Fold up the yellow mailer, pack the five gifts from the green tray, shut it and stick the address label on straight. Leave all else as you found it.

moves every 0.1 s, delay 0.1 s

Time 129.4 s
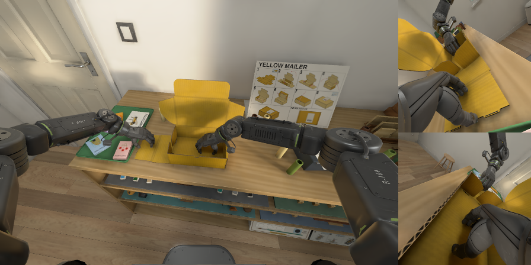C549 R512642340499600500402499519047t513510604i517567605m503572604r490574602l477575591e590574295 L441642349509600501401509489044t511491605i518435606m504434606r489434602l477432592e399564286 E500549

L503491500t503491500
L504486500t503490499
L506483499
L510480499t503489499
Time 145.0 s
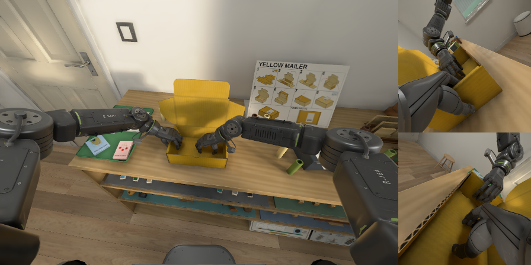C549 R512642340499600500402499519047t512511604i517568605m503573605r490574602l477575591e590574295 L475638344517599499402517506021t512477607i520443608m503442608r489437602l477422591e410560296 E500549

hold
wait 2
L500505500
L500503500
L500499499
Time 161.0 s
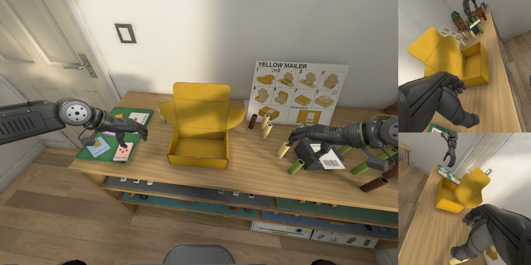C549 R582597312488599509424485564055t512506604i517573605m504573605r490574602l477575591e627552227 L444607328499600500412499453055t513495605i518427605m503427605r489426603l477425592e376543264 E500549

R496499501500500499500 B523553480
B525557477
B526557477
B524555478
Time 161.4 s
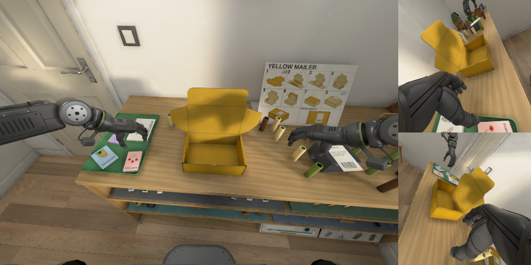C549 R583597312489599509424486564055t512506604i517573605m504573605r490574602l477575591e629552226 L445607328500600500412500453055t513495605i518427605m503427605r489426603l477425592e378543264 E500549

B521549481
B518541484
B514531488
R503500498 B508518493
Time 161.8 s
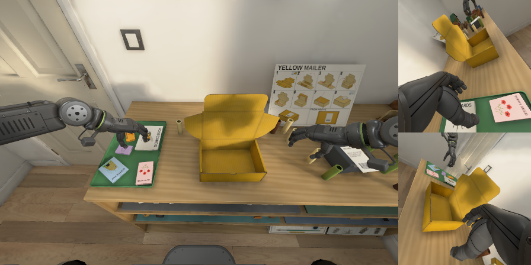C549 R583597312490599509424487564055t512506604i517573605m504573605r490574602l477575591e632552225 L446608327500600500412500453055t513495605i518427605m503427605r489426603l477425592e380543262 E500549

hold
hold
hold
hold
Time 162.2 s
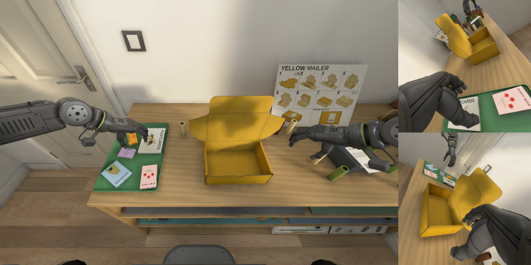C549 R583597311489599509424486564055t512506604i517573605m504573605r490574602l477575591e632552224 L446607327500600500412500453055t513495605i518427605m503427605r489426603l477425592e381543262 E500549

hold
hold
hold
hold
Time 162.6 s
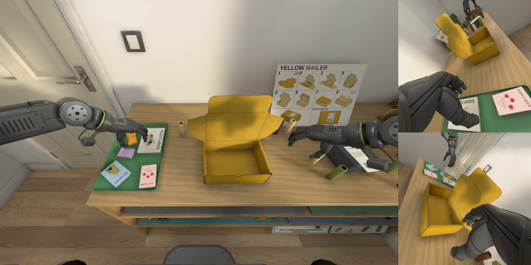C549 R583597312489599509424486564055t512506604i517573605m504573605r490574602l477575591e632552225 L445607327500600500412500453055t513495605i518427605m503427605r489426603l477425592e381543262 E500549

hold
Lt500503500i500496500m501498500
Lt500513499i500484497m500490499r500495499l500498499
Lt498526494i500473491m500479496r500487497l499491496
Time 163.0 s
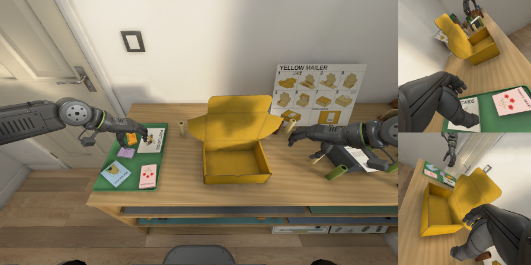C549 R583597312489599509424486564055t512506604i517573605m504573605r490574602l477575591e632552225 L445607327500600500412500453058t513496605i518425605m503426605r489426602l477425592e380543262 E500549

Lt500531487i500469486m500472491r500475493l499482491
Lt498524486i500478487m500474489r500470487l498474482
Lt501513489r500477488l499480484
Lm500490494r500487492
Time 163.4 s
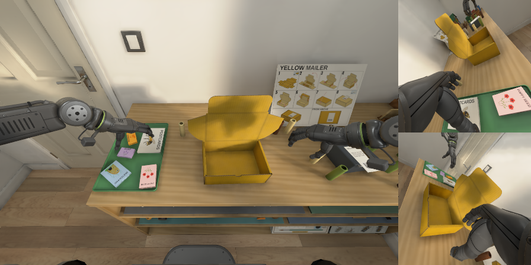C549 R583597312489599509424486564055t512506604i517573605m504573605r490574602l477575591e632552225 L445607327500600500412500453081t511528593i518392591m503396596r489398593l475403579e380543262 E500549

Lm500495496l500496495
L499500500t500499501i500501502m500502502r500501501l501502502
L499505515500507500500t500496504i500505504m500506504r500505504l501504504
L499511534500516500500t500495504m500505504
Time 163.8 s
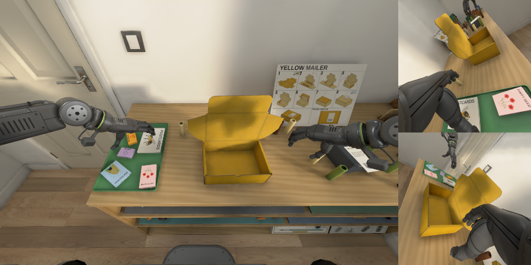C549 R583597312489599509424486564055t512506604i517573605m504573605r490574602l477575591e632552225 L445607328500600500412500453081t513530590i518391590m503391593r489391589l476399575e381543263 E500549

L500516550500523500500t500496503i500505504m500505503r500505504
L501518556500525500500t500497502i500504503m500503502
L501521554501525500500i500503503
L501525550501524500500t500498502r500501501e550526552
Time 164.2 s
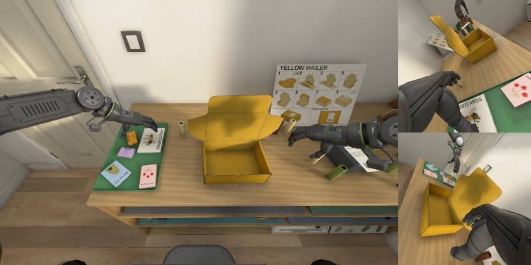C549 R583597312489599509424486564055t512506604i517573605m504573605r490574602l477575591e632552225 L445612342500600499403499475081t513526594i518396595m503397597r489396593l477403579e389547277 E500549

L501536537501518500500t500496502i500503501m500502501e547530542
L501545523501511500500t500501499i500501500m500500501e539532530
L500538510t500501500
L499521503502502501500t500501500i500498500m500499500
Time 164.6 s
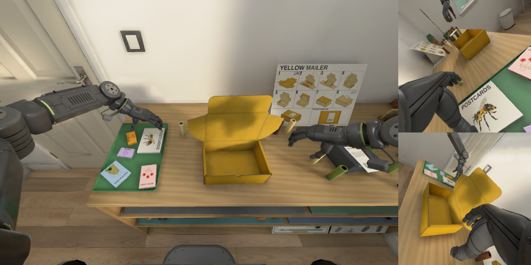C549 R583597312489599509424486564055t512506604i517573605m504573605r490574602l477575591e632552225 L446624357501600499400501499081t513523596i518400597m503399598r489397594l477403579e405557292 E500549

Li500499500
hold
hold
hold
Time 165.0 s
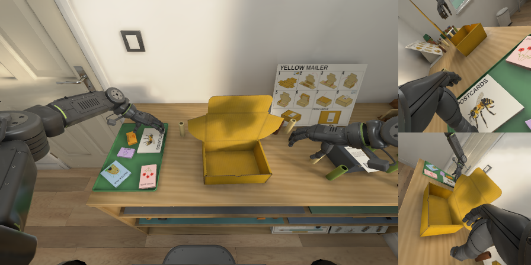C549 R583597312489599509424486564055t512506604i517573605m504573605r490574602l477575591e632552225 L446629358500600500400500501081t513523596i518398596m503398598r489397594l476403578e407560293 E500549

hold
hold
L499499498
hold
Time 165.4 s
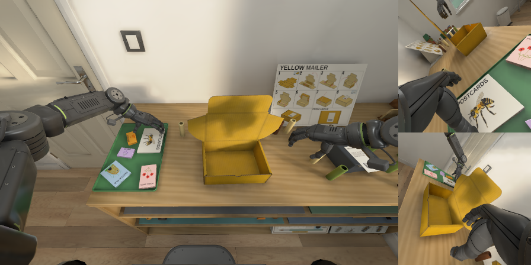C549 R583597312489599509424486564055t512506604i517573605m504573605r490574602l477575591e632552225 L446629358500600501400500500081t513523596i518398596m503398598r489397594l476403578e407560293 E500549

hold
hold
L499509499499500500500
L499518499
L500524499
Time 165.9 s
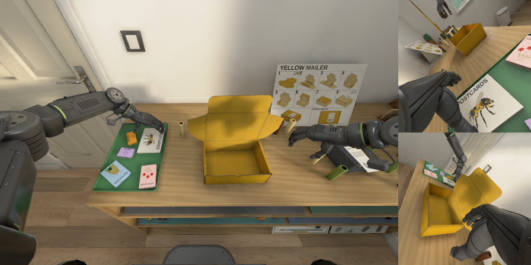C549 R583597312489599509424486564055t512506604i517573605m504573605r490574602l477575591e632552225 L445630358500600500400500500081t513524596i518398596m503398598r489397594l476403578e407560293 E500549

L500524499500500499500
L500520498
L500516498
L500510498
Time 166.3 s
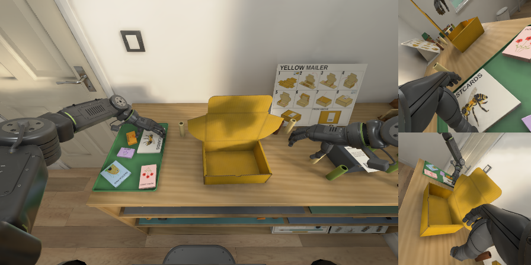C549 R583597312489599509424486564055t512506604i517573605m504573605r490574602l477575591e632552225 L445638358501600499400501500081t513524596i518398596m503398598r489397594l476403578e410566294 E500549

L499506499
L497504499
L495504499
L493504499
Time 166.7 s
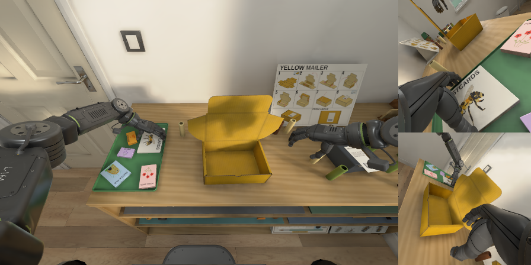C549 R583597312489599509424486564055t512506604i517573605m504573605r490574602l477575591e632552225 L445642358501600499400501500081t513524596i518398596m503398598r489397594l476403578e411569294 E500549

L493505498
L494505499t500499500
hold
L497504499
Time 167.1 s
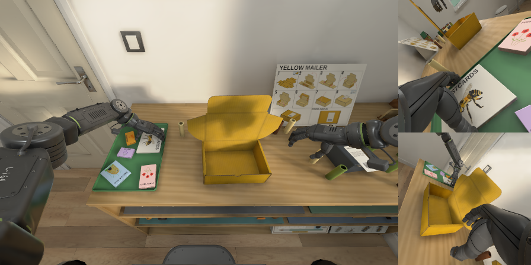C549 R583597312489599509424486564055t512506604i517573605m504573605r490574602l477575591e631552226 L443642359499600500400499501081t513524595i518398596m503397598r489397594l476403578e411569295 E500549

hold
Lt499498501
Lt499497502m500504502r500503502l500503502
Lt500491505m500506503r500509506l500505504
Lt500489507m500506504r500505503l500505504
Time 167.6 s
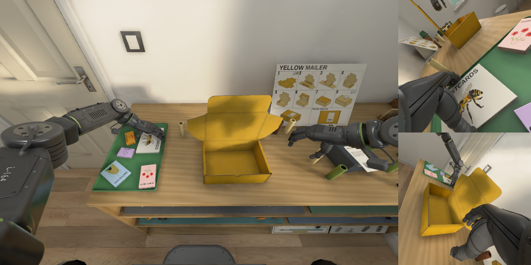C549 R583597312489599509424486564055t512506604i517573605m504573605r490574602l477575591e631552226 L443642359499600500400499500081t513524595i518398596m503399598r489398595l477405580e411569295 E500549

Lt500492505i500502501m501500500r500504502l499500500
Lt500493503i500504502m500500499r500502501
Ll499498498
Lt499491503i500504502m500501500r500502501l500499499
